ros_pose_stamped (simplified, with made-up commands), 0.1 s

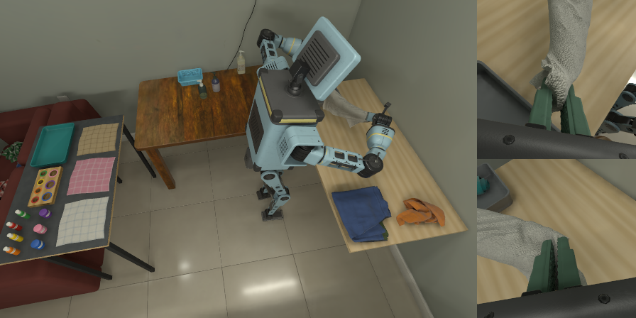R 584 37 1051, 36 70 -62, 89 -45 1, 5. L 381 381 1053, 37 -62 -70, -86 -51 0, 11. Base. Camera -349 -890 2207, 5 55 -83, 99 -15 -4
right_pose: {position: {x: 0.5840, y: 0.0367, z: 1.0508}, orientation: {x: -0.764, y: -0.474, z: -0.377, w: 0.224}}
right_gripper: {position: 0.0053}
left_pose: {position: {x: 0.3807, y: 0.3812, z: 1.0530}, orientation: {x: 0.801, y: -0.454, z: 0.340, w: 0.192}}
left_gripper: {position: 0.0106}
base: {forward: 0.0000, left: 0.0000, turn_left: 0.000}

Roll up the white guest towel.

right_pose: {position: {x: 0.5757, y: 0.0296, z: 1.0368}, orientation: {x: -0.762, y: -0.477, z: -0.376, w: 0.226}}
right_gripper: {position: 0.0045}
left_pose: {position: {x: 0.3724, y: 0.3741, z: 1.0390}, orientation: {x: 0.799, y: -0.458, z: 0.339, w: 0.193}}
left_gripper: {position: 0.0059}
